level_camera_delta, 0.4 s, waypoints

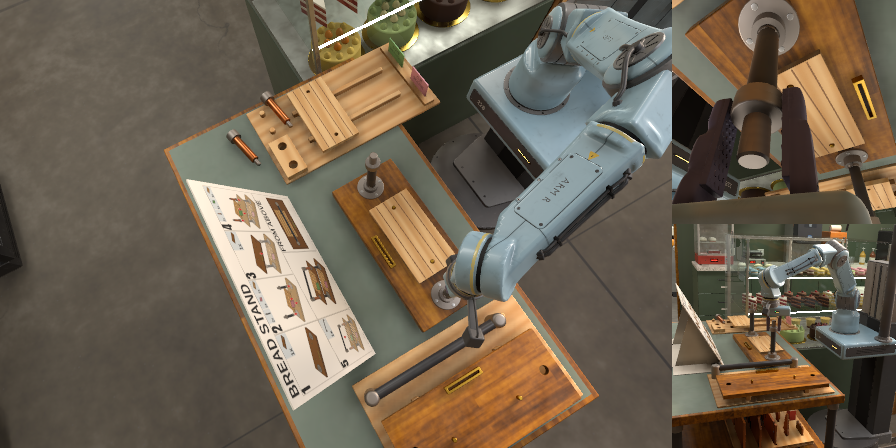R 181 700 107, 0 100 0, -97 0 -23, 31. Base. Camera 853, -5 95 32, 100 5 0

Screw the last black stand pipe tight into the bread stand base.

R502500513500595500470 B500500500
